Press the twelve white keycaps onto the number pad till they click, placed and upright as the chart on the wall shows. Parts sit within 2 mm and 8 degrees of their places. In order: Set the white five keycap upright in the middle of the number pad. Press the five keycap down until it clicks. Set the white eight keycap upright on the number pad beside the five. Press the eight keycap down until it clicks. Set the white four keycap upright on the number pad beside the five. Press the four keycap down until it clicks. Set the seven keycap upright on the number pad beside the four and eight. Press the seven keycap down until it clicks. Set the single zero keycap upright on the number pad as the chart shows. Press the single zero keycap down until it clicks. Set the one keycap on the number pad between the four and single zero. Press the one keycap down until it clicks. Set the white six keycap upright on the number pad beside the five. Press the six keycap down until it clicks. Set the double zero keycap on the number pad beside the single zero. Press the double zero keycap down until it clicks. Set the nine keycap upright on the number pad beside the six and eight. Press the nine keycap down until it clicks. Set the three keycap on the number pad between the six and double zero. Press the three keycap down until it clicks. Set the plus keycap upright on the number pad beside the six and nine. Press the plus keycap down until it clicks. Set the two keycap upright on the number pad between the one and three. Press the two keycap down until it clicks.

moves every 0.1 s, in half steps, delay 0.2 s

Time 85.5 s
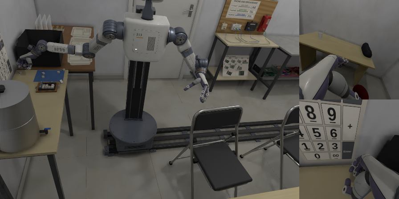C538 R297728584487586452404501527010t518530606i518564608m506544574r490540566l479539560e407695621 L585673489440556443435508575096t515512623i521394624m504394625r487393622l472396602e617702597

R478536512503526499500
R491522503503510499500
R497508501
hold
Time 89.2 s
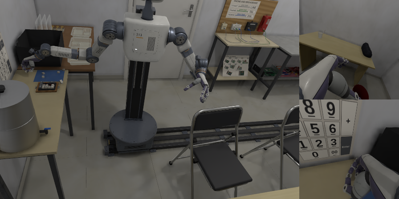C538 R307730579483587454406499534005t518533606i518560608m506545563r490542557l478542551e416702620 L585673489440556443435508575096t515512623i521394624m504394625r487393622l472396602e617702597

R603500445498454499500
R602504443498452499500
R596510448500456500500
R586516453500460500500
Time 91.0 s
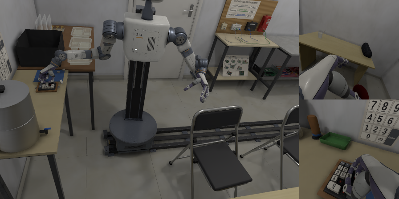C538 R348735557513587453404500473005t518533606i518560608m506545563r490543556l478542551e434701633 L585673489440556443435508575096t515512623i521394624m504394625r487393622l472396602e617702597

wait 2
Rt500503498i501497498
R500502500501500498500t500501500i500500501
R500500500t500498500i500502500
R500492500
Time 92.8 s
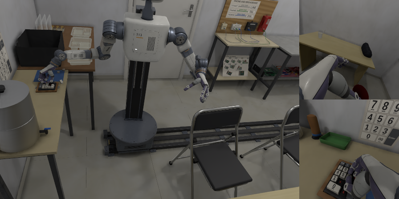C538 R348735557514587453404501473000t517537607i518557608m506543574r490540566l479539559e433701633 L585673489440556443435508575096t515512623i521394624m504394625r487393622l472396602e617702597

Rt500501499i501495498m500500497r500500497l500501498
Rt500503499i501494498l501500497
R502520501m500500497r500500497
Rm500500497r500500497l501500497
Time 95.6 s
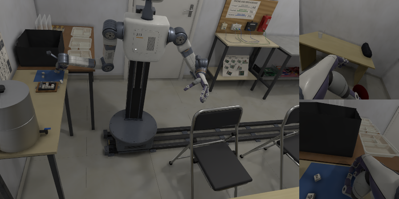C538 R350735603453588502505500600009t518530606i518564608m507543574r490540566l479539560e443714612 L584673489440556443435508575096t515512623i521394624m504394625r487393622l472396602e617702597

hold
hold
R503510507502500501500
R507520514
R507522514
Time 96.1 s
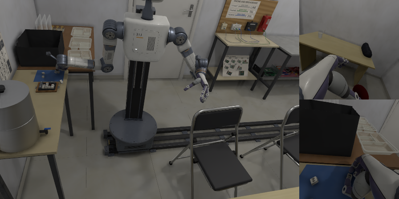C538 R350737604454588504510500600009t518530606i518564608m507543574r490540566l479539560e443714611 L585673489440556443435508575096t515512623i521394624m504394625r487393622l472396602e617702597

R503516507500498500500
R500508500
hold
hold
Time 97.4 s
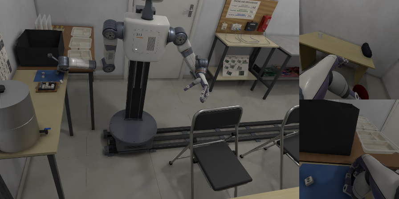C538 R351740606453588504509500600004t518533606i518560608m507544574r490540566l479539559e446714612 L585673489440556443435508575096t515512623i521394624m504394625r487393622l472396602e617702597

Rt500506497i501493497m500500497r500500497
Rm500500497l501500498
Rm500500497r500500497l500500498
Rm500500497l500500498
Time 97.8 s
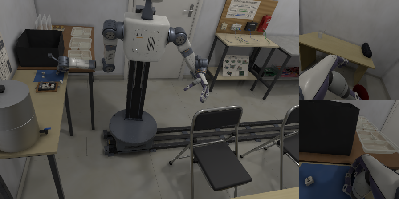C538 R351740606453588504509500600004t518533606i518559608m507544570r491540562l479540556e446714612 L585673489440556443435508575096t515512623i521394624m504394625r487393622l472396602e617702597

Rm500500497r499500497l500500498
hold
R498494499m500500497r500501498l500501498
R499484497500496500500
R502472489500486500500
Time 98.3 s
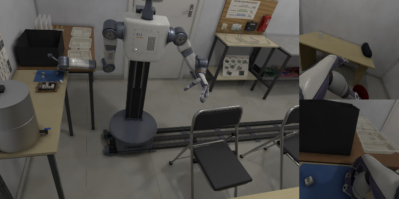C538 R351740606453588504509500600004t518533606i518559608m507544565r490540558l479540553e446714612 L585673489440556443435508575096t515512623i521394624m504394625r487393622l472396602e617702597

R503466481500474500500m500501499r499501499l500501499
R505462463500450500500e516482551
R505462448500430500500e509456599
R509468439500418500500r500501499e495428631
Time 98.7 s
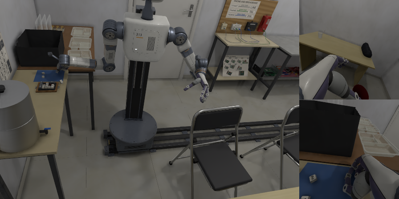C538 R351736603453588500500500600004t518533607i518559608m507544563r490541557l479541552e446713614 L584673489440556443435508575096t515512623i521394624m504394625r487393622l472396602e617702597

R508476436500414500500e494420623
R509486434498414499500e498428594
R506490432498414499500e495432578
R507492431498414499500e492440564
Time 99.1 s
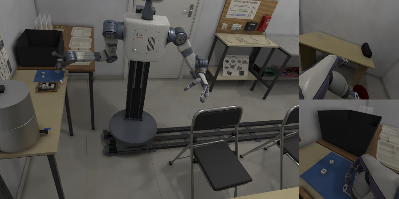C538 R353730592458588478452499588004t518533607i518559608m507545563r490542556l478541551e446702634 L585673490440556443435508575096t515512623i521394624m504394625r487393622l472396602e617702597

R504496431499412502500e476434558
R504500431499414502500e453424558
R504504431499414502500
R504510431498416499500e413412538
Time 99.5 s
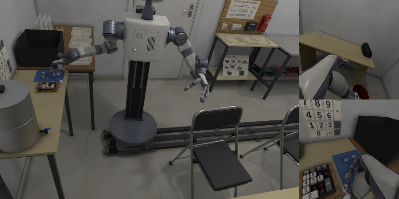C538 R355728577478589459412499547004t518533607i518559608m507545563r490542556l478541551e444690647 L585673489440556443435508575096t515512623i521394624m504394625r487393622l472396602e617702597

R503516437498422499500e415432516
R500520452498440499500e437462502
R499520468497460501500e461486494
R500514486e483496493
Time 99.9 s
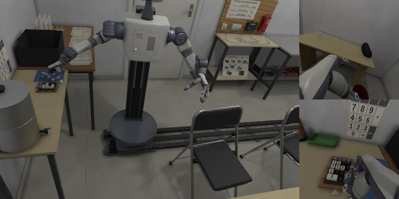C538 R357730564503589454400499493004t518533606i518559608m507545563r490542556l478541551e429675655 L585673489440556443435508575096t515512623i521394624m504394625r487393622l472396602e617702597

R499506494500492500500e493500496
R500500500500498500500e498500499
Re500502500
R500500500
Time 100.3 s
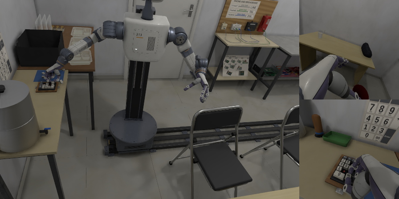C538 R357733560511588454403499475004t518533607i518559608m507545563r490542556l478541551e424673653 L585673489440556443435508575096t515512623i521394624m504394625r487393622l472396602e617701597

R501502498500502500500
R501508498500504500500
R501512498
R501516498
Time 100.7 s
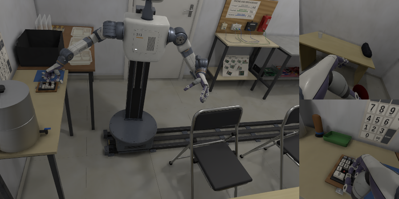C538 R357733560511588454403499475004t518533607i518559608m507545563r490542556l478541551e424674653 L585673489440556443435508575096t515512623i521394624m504394625r487393622l472396602e617702597

R501512498
hold
hold
hold
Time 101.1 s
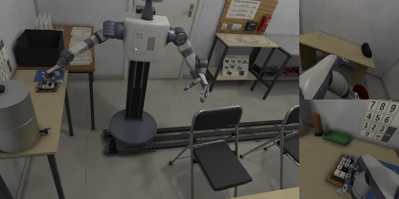C538 R357736559510588454403499476004t518533606i518559608m507545563r490542556l478541551e425676652 L585673489440556443435508575096t515512623i521394624m504394625r487393622l472396602e617702597

Rt500503498i501496498
Rt500499500i500499500
Rt500498500i500502500
hold
R500498500t500499500i500503500m500500501r500500501
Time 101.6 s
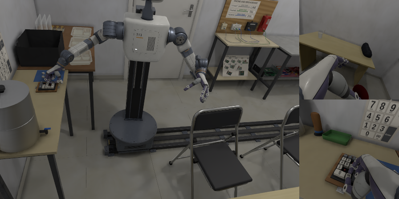C538 R357736559510588454403499476004t518533606i518559608m507545563r490542556l478541551e425676652 L585673489440556443435508575096t515512623i521394624m504394625r487393622l472396602e617702597

R499492502t500501500m500499505r500498503l501498503
R499490502m500499506r500498506l500498505
R500492500m500500506r500499504l500499504
Rm499500506r500500503l500500502
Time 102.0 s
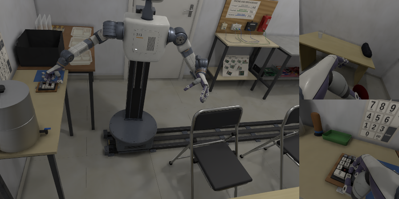C538 R357735560510588454403499476007t518531606i518562608m507544564r490542557l478541552e425676653 L585673489440556443435508575096t515512623i521394624m504394625r487393622l472396602e617702597

Rm499500505r500500502l501500502
Rr500500502
Rt499505500i500494500m500500502r500500504l501499504
R498502499
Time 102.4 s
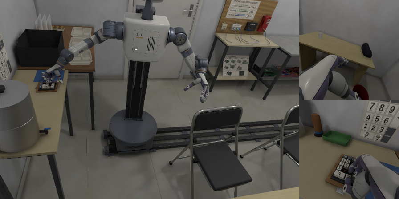C538 R357734560510588454403499476006t518532606i518562608m506544572r490540562l478540556e425676653 L585673489440556443435508575096t515512623i521394624m504394625r487393622l472396602e617702597

R499502497t500504500l500500502
R498502496
R499504497
R499510497t500501500
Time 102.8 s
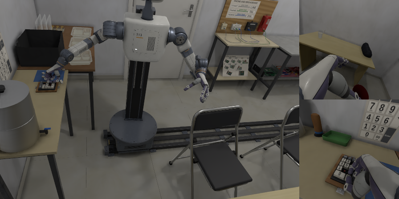C538 R357734559510588454403499476000t517536606i518557609m506543574r490540566l479539560e425676653 L585673489440556443435508575096t515512623i521394624m504394625r487393622l472396602e617702597

R500516500t500499499i500497498
R500520500t500501498i501495497m500500498r500500498l500500498
R499524502t500503498i501494497m500500497r500500497l501500497
R500520500m500500497
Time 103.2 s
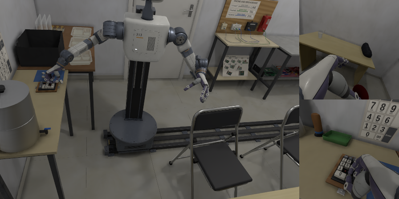C538 R357735559510588454403499476000t518538606i519556608m506543574r490541566l479539560e425677652 L585673489440556443435508575096t515512623i521394624m504394625r487393622l472396602e617702597

Rm500500497r500500497l501501497
R500518500501502498500m500500497r500500497
hold
Rm500500497r500500497l500500498
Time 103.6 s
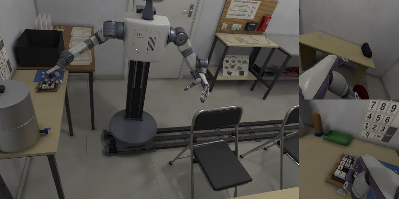C538 R357736559510588454403498476000t519538603i519552605m506543570r490540563l479539556e425677652 L585673490440556443435507575096t515512623i521394624m504394625r487393622l472396602e617702597

hold
R499510502t499501501i500500501
R499498502t498497503i499505502m500500502r500500502l500500502
R499488502500502500500t498493504i498510503m500500505r500498503l500499504
R495480504500506500500t498492502i498512503m500500504r500500506l500499503
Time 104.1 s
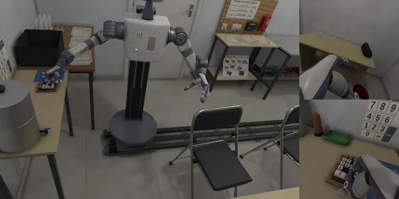C538 R357736559510588454403498477000t519539603i520552605m506543566r490540559l479540553e425678651 L585673490440556443435507575096t515512623i521394624m504394625r487393622l472396602e617702597

R491476511500518500500t499492502
R480476520500538500500m500500502l500500502
R468480531498558499500t500498501m500500502r500500502e557574463
R458484539498576499500m500500502e556590441
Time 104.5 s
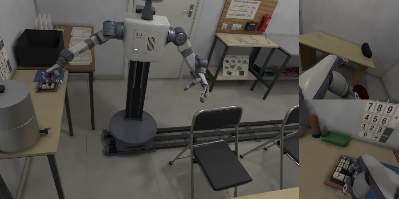C538 R356734559509588454402499479005t517533606i518562608m506543571r490539563l479539557e427678652 L584673489440556443435508575096t515512623i521394624m504394625r487393622l472396602e617702597

R453490546499586502500m500500502l500500501e544596421
R450496546499590502500e526594405
R450502546500592500500e506582396
R449506545500592500500e484568389
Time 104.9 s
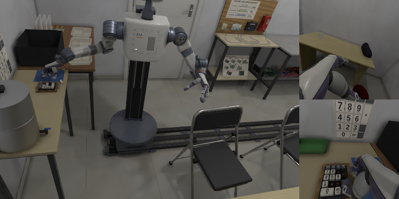C538 R348730567486588454404499527009t517530607i517565608m506543573r490540566l478539559e437695642 L585673489440556443435508575096t515512623i521394624m504394625r487393622l472396602e617702597

R448514543500590500500e470556389
R449522541500586500500e459542392
R459528533502572501500e461528410
R471530522502548501500
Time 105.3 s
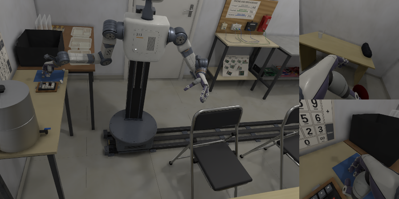C538 R337731577462587469437500578009t517530607i517565608m506543574r490540566l478539559e436708621 L585673489440556443435508575096t515512623i521394624m504394625r487393622l472396602e617702597

R485526512502526501500
hold
R499504502
hold
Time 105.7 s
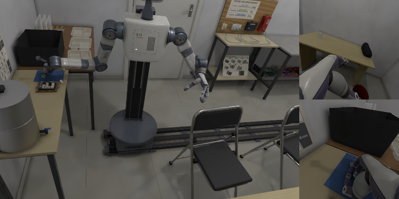C538 R331736582454587484468500595009t517530607i517565608m506543574r490540566l478539559e431712608 L584673489440556443435508575096t515512623i521394624m504394625r487393622l472396602e617702597

hold
hold
R496510507
R494518513
R496522514
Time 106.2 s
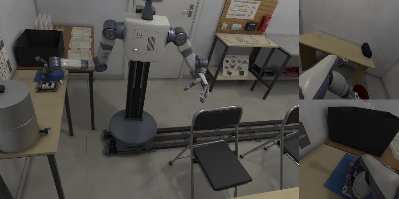C538 R331737582453587485469500595009t517530607i517565608m506543574r490540566l478539559e431713608 L585673489440556443435508575096t515512623i521394624m504394625r487393622l472396602e617702597

R498516506
hold
R501502498
hold
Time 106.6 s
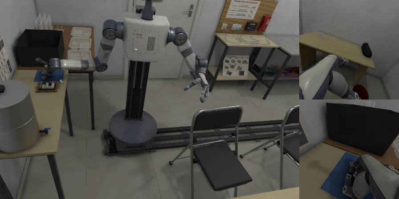C538 R330740584453587485469500595009t517530607i517565608m506543574r490540566l478539559e431713608 L584673489440556443435508575096t515512623i521394624m504394625r487393622l472396602e617702597

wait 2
Rt500505500i501495500
hold
Ri501495500
Ri500495500
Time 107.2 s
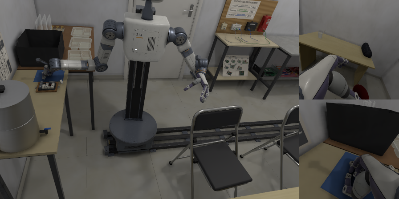C538 R330740584453587485469500595006t517532607i518563608m506543574r490540566l478539559e432713608 L585673489440556443435508575096t515512623i521394624m504394625r487393622l472396602e617702597

Rt500498499i500498499
Rt501501497i501496497m500500499r500501498l501500499
Rt501504496i501495496m500500497r500500497l501501497
hold
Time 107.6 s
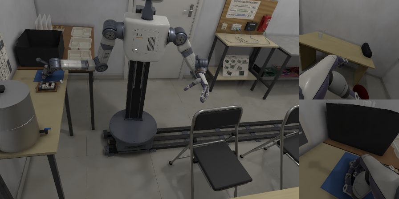C538 R330740584453587485469500595004t517532607i518559608m506543574r490540566l478539559e432713608 L585673489440556443435508575096t515512623i521394624m504394625r487393622l472396602e617702597

Rt500506497i501493497m500500497r500500497
Rt500506498m500500497r500500497l500500498
Rm500500497l500500498
Rm500500497r500500497l500501498
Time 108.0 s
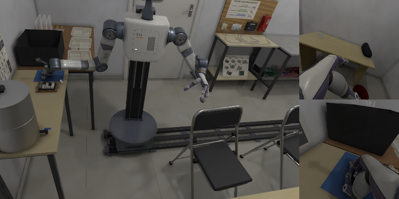C538 R330740584453587485469500595004t518533606i518560608m506543571r491540563l479540556e432713608 L585673489440556443435508575096t515512623i521394624m504394625r487393622l472396602e617702597

hold
Rm500500497r500500497l500501498
R500492500500498500500
R501484498500492500500
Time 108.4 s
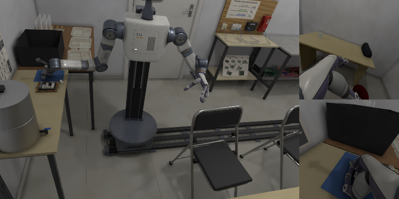C538 R330740584453587485469500595004t518533607i518559608m506543567r491540560l479541554e432713608 L585673489440556443435508575096t515512623i521394624m504394625r487393622l472396602e617702597

R503470495500476500500m500501498r499501499l500501498
R505464489500456500500e510478561
R507464486500434500500e513466590
R508470481500420500500t500506496m500501499r500501499e513452604
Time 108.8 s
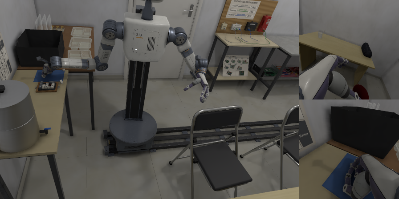C538 R330737583455587481460500591004t518532607i518559608m506544564r490540557l478542552e432712611 L584673489440556443435508575096t515512623i521394624m504394625r487393622l472396602e617702597

R510476478498414499500e505438609
R509480475498412499500e491422609
R509486475498412499500r500502499e477408604
R506488476499412502500e458392597
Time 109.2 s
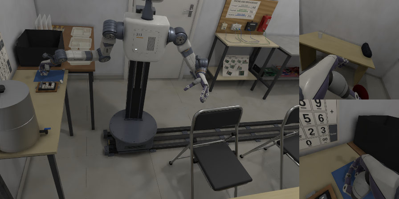C538 R333731578471588461419500559005t518533607i518559608m506545563r490541557l478542551e434703629 L585673489440556443435508575096t515512623i521394624m504394625r487393622l472396602e617702597

R506490476497412501500e448394576
R508492477498416499500e451422542
R506494476498422499500e455456511
R505494474499424502500e452474493
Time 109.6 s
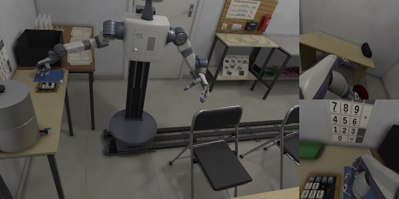C538 R335729573498588452400500504004t518533606i518559608m506545563r490543556l478542551e427684647 L585673490440556443435508575096t515512623i521394624m504394625r487393622l472396602e617702597

R503496473499422502500e454510468
R506496473497416501500e448532444
R509500468498412499500e436528434
R510500466498410499500e418502435
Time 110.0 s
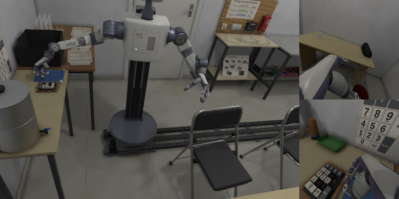C538 R337728569519588456409500459004t518533606i518559608m506545563r490543556l478542551e418679647 L585673489440556443435508575096t515512623i521394624m504394625r487393622l472396602e617702597

R510502466499410502500e410484434
R512504467499412502500
R512506467500412500500
R513510466500412500500
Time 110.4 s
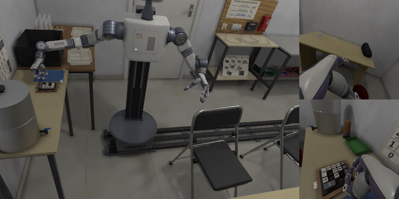C538 R340728563543587477454499411005t518533606i518559608m506545563r490543556l478542551e403681634 L584673489440556443435508575096t515512623i521394624m504394625r487393622l472396602e617702597

R511516469500420500500
R512522474500434500500e443470415
R507518486502456501500
R503510495502478501500
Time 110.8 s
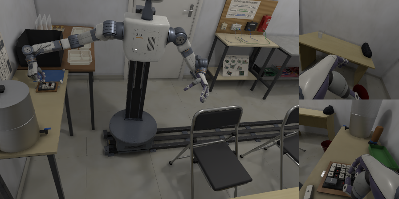C538 R343731557549587503508498400005t518533606i518559608m506545563r490543556l478542551e387677616 L584673489440556443435508575096t515512623i521394624m504394625r487393622l472396602e617702597

hold
R500500500
Rt499506497
hold
hold
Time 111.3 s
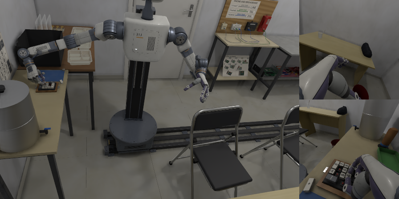C538 R344733557548587510523499403005t518533606i518559608m506545563r490543556l478542551e382674608 L585673489440556443435508575096t515512623i521394624m504394625r487393622l472396602e617702597

R501506498496502499500
R503512499491502499500
R503514499
R500512500
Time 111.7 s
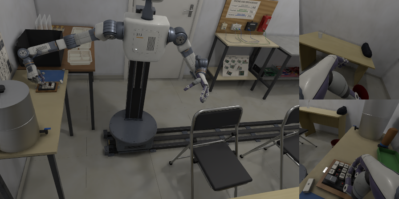C538 R344733556548587510522498403004t517533607i518559608m506545563r490543556l478542551e382674608 L585673489440556443435508575096t515512623i521394624m504394625r487393622l472396602e617702597

hold
hold
hold
R500502500500508500500
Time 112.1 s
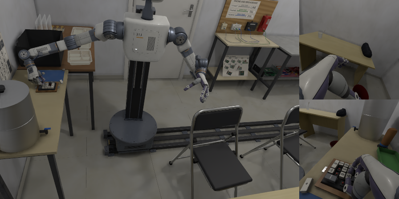C538 R344735556549587507522495402004t517533607i518559608m506545563r490543556l478542551e383675607 L585673489440556443435508575096t515512623i521394624m504394625r487393622l472396602e617702597

R502502501500514500500
R501502503500512500500
hold
hold
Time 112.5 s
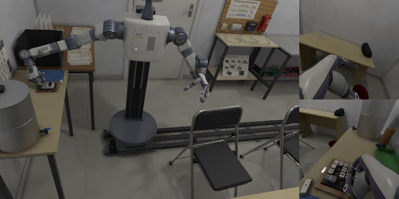C538 R344735556549587504517495402004t517533607i518559608m506545563r490543556l478542551e384676609 L585673489440556443435508575096t515512623i521394624m504394625r487393622l472396602e617702597

R500500500
hold
Rt500503498i500497498
Rt501500500i500499500
Rt500498500i500502500
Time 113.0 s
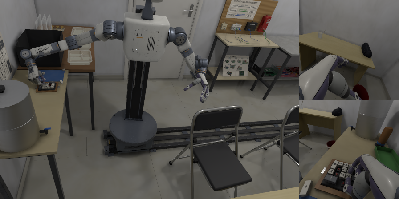C538 R344735556549587503515495401004t517533607i518559608m506545563r490543556l478542551e385676610 L585673489440556443435508575096t515512623i521394624m504394625r487393622l472396602e617702597

hold
R500498500
R500494500t500501500
R500492500t500501500i500501500m500499503r500499502l500499501
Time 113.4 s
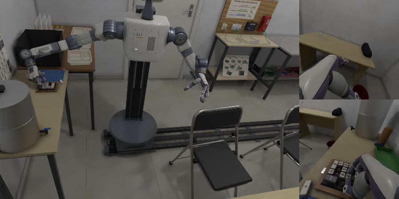C538 R344735556549587503515495401007t517531607i518561608m506545563r490543556l478542551e385676610 L585673489440556443435508575096t515512623i521394624m504394625r487393622l472396602e617702597

R500494500m500499507r500497503l501497503
Rm500498507r500499505l500499504
Rm500499507r500499503l500499503
Rm500500505r500501505l500499506
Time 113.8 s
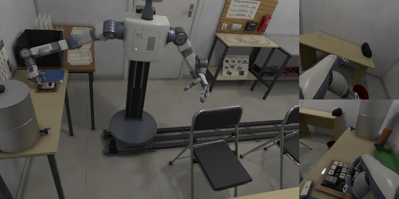C538 R344734556549587503515495401006t517532607i518562608m506544567r490541558l479540553e385676611 L585673489440556443435508575096t515512623i521394624m504394625r487393622l472396602e617702597

Rt500505500i500495500m500501504r500499506
R501502498
R504504498i500495500
R504510498
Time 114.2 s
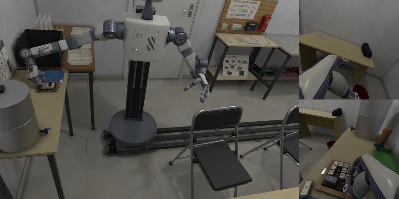C538 R344734556549587503515495401003t517534607i518560608m506544574r490541565l478539559e385676611 L585673489440556443435508575096t515512623i521394624m504394625r487393622l472396602e617702597

R503516499
R500520500t500501500
R500522500t500498500i500498499
R500522500t500500499i501496498m500500498r500500498l501501499
